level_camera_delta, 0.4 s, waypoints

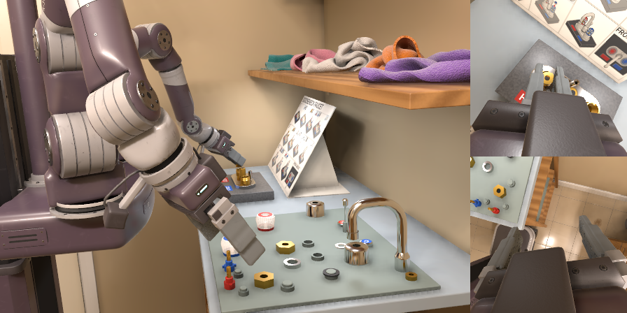R -20 236 580, 47 83 29, 53 -1 -85, 94. L -8 331 1478, 63 65 43, 56 0 -83, 19. Base. Camera 423, -1 21 98, 100 6 0

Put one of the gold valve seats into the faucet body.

R500500499501500500500 L502501500500500500490 B500500500
